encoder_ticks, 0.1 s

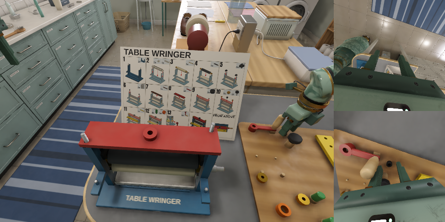R joints 101 47 -109 70 -109 87 -34, 585 -378 39, -1 0 -100, 50 -86 0, 39. L joints 141 64 -117 83 -120 127 -116, 496 463 286, -1 1 -100, 100 5 0, 54. Torso joints 262. Base. Head 7 45. Camera 179 10 498, 70 8 -71, 12 -99 0
3197,2586,811,2844,810,3037,1663,39,3647,2779,715,2988,678,3493,724,54,262,0,0,2048,2124,2564

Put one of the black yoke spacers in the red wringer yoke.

3179,2581,814,2836,811,3019,1668,39,3648,2779,715,2989,678,3493,724,54,262,0,0,2048,2125,2564
